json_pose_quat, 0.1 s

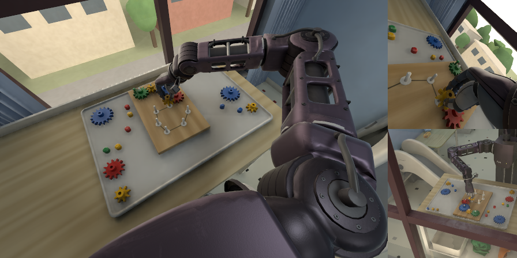R 509 -97 84, 0 0 -100, 79 62 0, 15, tips 12 24 105, 20 51 106, 5 52 105, -9 36 47, -18 35 43. Base. Camera 113 -30 491, 47 -21 -86, -41 -91 0
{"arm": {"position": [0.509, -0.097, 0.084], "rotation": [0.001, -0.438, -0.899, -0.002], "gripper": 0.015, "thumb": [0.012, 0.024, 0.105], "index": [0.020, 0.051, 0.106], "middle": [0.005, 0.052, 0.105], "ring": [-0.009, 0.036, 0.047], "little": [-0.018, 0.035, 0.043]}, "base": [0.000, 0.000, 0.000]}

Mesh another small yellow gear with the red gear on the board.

{"arm": {"position": [0.509, -0.097, 0.075], "rotation": [0.001, -0.441, -0.897, -0.002], "gripper": 0.000, "thumb": [0.014, 0.036, 0.102], "index": [0.019, 0.043, 0.103], "middle": [0.005, 0.048, 0.103], "little": [-0.018, 0.034, 0.043]}}
